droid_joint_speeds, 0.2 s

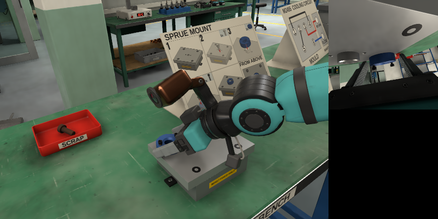R joints -11 -6 118 -8 13 10, 744 121 85, 80 12 -58, -14 99 0, 80. Camera 457 479 422, 56 -68 -48, -79 -60 -7

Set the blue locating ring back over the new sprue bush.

[0.00, 0.00, 0.00, -0.01, 0.00, 0.01, 0.61]
